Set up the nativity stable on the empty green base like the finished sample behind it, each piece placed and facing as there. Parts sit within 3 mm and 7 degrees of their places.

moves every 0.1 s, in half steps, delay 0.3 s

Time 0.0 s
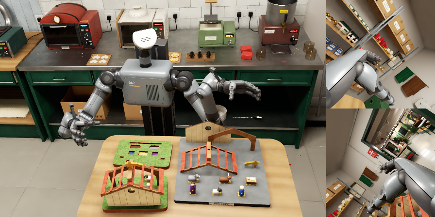C538 R409733518593483468466486407096t517487622i529606624m506607625r482607621e366803624 L578713537511495401401510489096t517513622i529394624m506393625r482393621e554806603

hold
R500498500 L500498500
R500490500e500490500 L500490500e500490500
R500480500e500480500 L500480500e499480502
R499472502e502472501 L501472503e499472502
R499464502e500466500 L501466503e499466502
R500456500e498458499 L500456500e502458496
R500448500e495452496 L500448500e504450491
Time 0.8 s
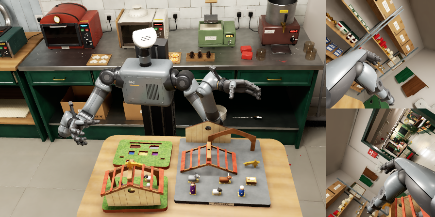C538 R409731518593483468466486407096t517487622i529606624m506607625r482607621e366800624 L578711537511495401401510489096t517513622i529394624m506393625r482393621e554804603

R500450500e496454498 L500450500e503452493
R502456501e498456499 L500456500e501456498
R502460501e500460500 L500460500e499460502
R499460502e500460500 L500460500e500460500
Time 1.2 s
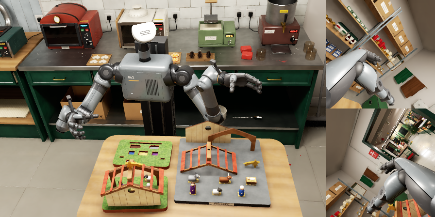C538 R409722518593483468466487407096t517487622i529606624m506607625r482607621e366792624 L578701537511495401401510489096t517513622i529394624m506393625r482393621e554795602

R499460502e500460500 L500460500e500460500
R500460500e500460500 L500458500e500460500
R500460500e502460501 L499460502e499460502
R500458500e500458500 L499458502e500458500
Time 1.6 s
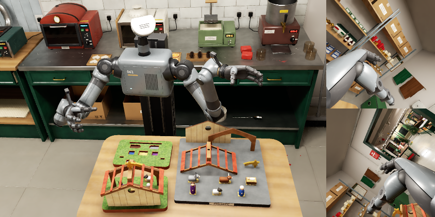C538 R409712519593483468466487407096t517487622i529606624m506607625r482607621e366782623 L578692537511495401401510489096t517513622i529394624m506393625r482393621e555785601

R500458500e500458500 L500460500e500460500
R500460500e500460500 L500460500e499460502
R500460500e500460500 L500458500e500460500
R500458500e500460500 L500458500e500458500
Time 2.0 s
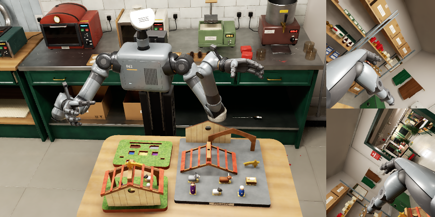C538 R409703519593483468466487407096t517487622i529606624m506607625r482607621e366774623 L578683538511495401401510489096t517513622i529394624m506393625r482393621e555777601

R500458500e500458500 L500458500e500458500
R500456500e500458500 L500458500e498458499
R499456502e500458500 L499456502e498458499
R499458502e500458500 L500458500e500458500
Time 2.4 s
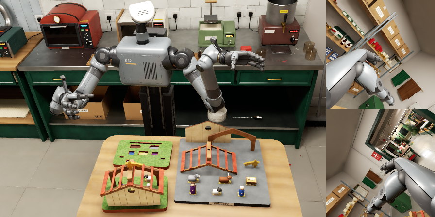C538 R409695518593483468466487407096t517487622i529606624m506607625r482607621e365765623 L578674537511495401401510489096t517513622i529394623m506393625r482393621e555768601

R500460500e499460502 L500460500e499460502
R500460500e500458500 L500460500e500460500
R500460500e502460501 L500460500e499460502
R500458500e500458500 L500458500e500458500
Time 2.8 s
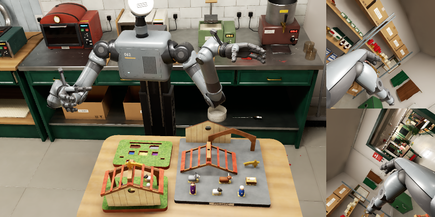C538 R409684519593483468466487407096t517487622i529606624m506607625r482607621e365753623 L578664537511495401401510489096t517513622i529394624m506393625r482393621e555756601

R500460500e500458500 L499460502e499460502
R500460500e502460501 L499460502e499460502
R500464500e503462504 L500464500e497464507
R499472502e505468504 L500472500e497470512
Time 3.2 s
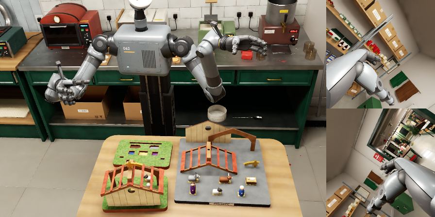C538 R409677518593483468466487407096t517487622i529606624m506607625r482607621e366747623 L578657537511495401401510489096t517513622i529394624m506393625r482393621e554750601

R499484502e505480504 L500482500e498480508
R500492500
hold
hold
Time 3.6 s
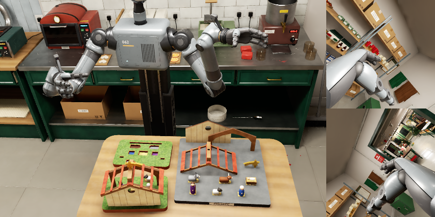C538 R409669518593483468466486407096t517487622i529606624m506607625r482607621e366739624 L578649537511495401401510489096t517513622i529394624m506393625r482393621e554742603

R500498500 L500498500
hold
hold
B500500499
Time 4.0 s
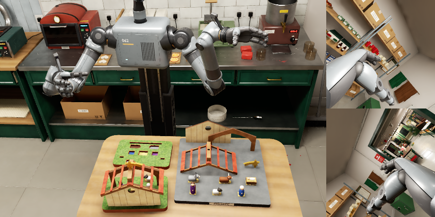C538 R409668518593483468466487407096t517487622i529606624m506607625r482607621e366738624 L578648537511495401401510489096t517513622i529394624m506393625r482393621e554741603

B500500496
B500500492
B500500488
B500500485
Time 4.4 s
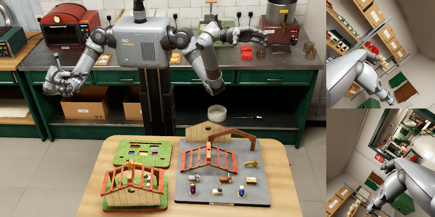C538 R408668519593483468466486407096t517487622i529606624m506607625r482607621e366738624 L578648537511495401401510489096t517513622i529394624m506393625r482393621e554741603

B500500484
B500500483
B500500484
B500500485
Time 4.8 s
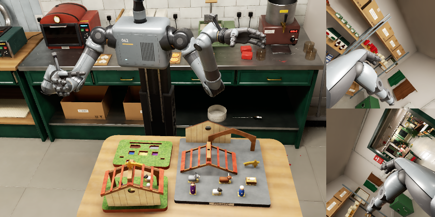C538 R404668520592483465463487408096t517487622i529606624m506607625r482607621e365738627 L575648534508495400401510492096t517513622i529394624m506393625r482393621e552741600

B500500487
B500500490
B500500493
B500500496
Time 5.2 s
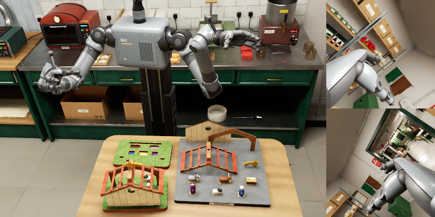C538 R397668523590483461459487410096t517487622i529606624m506607625r482607621e364738632 L568648529503495400401510497096t517513622i529394624m506393625r482393621e549741596

hold
hold
hold
hold
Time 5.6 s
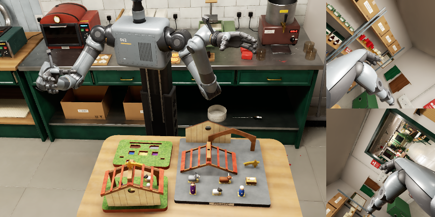C538 R394668525590483459456487411096t517487622i529606624m506607625r482607621e363738634 L565648527501495400401510499096t517513622i529394624m506393625r482393621e547741594

hold
hold
hold
hold
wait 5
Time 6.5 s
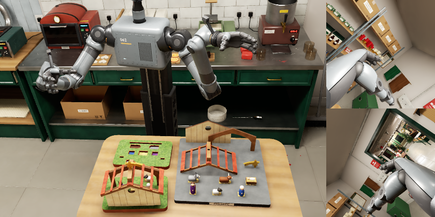C538 R394668525590483459456487411096t517487622i529606624m506607625r482607621e363738634 L565648527500495400401510499096t517513622i529394624m506393625r482393621e547741594

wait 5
B497500496
B489500486
B478501471
R499496511 L499496511 B467501455
R496494518 L497494516 B457502444
B450503436
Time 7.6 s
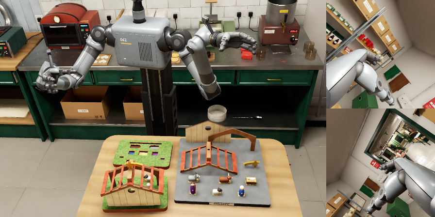C538 R393669526589483458455487411096t517487622i529606624m506607625r482607621e363738637 L564649526499495400400510500096t517513622i529394623m506393625r482393621e547741595

L501496507 B445504429
B442504426
B441504426
R505498498 B443504428
